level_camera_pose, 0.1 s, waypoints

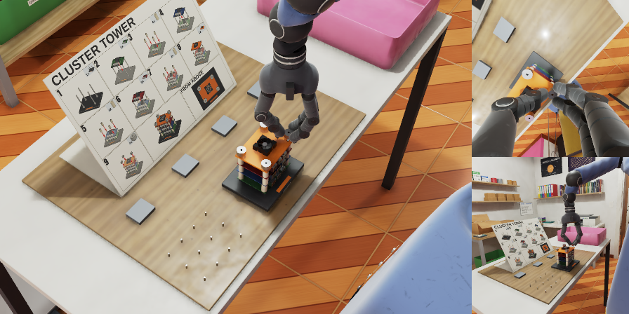R 104 941 822, 3 100 -8, 100 -3 -1, 6, tips 0 -15 176, 15 14 177, -15 14 178. Camera 1088, 0 78 62, 100 0 0
R526735455503600492600497499006t500500500i500500500m500500500

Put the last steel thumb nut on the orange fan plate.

R526737456503600493600497499000t500505498i500497500m500494497
